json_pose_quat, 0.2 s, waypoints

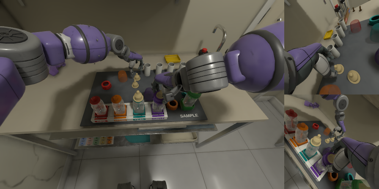R 417 -89 145, 0 0 -100, 93 37 0, 44, tips 15 17 124, 24 76 125, 6 77 125, -10 43 56. L 661 6 75, 1 0 -100, -66 75 0, 42, tips 15 -18 124, 24 -76 126, 7 -76 125, -10 -40 66. Base. Head -3 53. Camera 166 -4 487, 61 -3 -80, -5 -100 0
{"right": {"position": [0.417, -0.089, 0.145], "rotation": [0.000, -0.562, -0.827, 0.000], "gripper": 0.044, "thumb": [0.015, 0.017, 0.124], "index": [0.024, 0.076, 0.125], "middle": [0.006, 0.077, 0.125], "ring": [-0.010, 0.043, 0.056]}, "left": {"position": [0.661, 0.006, 0.075], "rotation": [0.004, -0.354, 0.935, 0.000], "gripper": 0.042, "thumb": [0.015, -0.018, 0.124], "index": [0.024, -0.076, 0.126], "middle": [0.007, -0.076, 0.125], "ring": [-0.010, -0.040, 0.066]}, "base": [0.000, 0.000, 0.000], "head": [-0.048, 0.920]}

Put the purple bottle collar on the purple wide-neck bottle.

{"right": {"position": [0.417, -0.090, 0.144], "rotation": [-0.002, -0.748, -0.664, 0.003], "gripper": 0.029, "thumb": [0.018, 0.039, 0.119], "index": [0.022, 0.065, 0.123], "middle": [0.006, 0.065, 0.122]}, "left": {"index": [0.024, -0.075, 0.126], "ring": [-0.010, -0.041, 0.066]}}
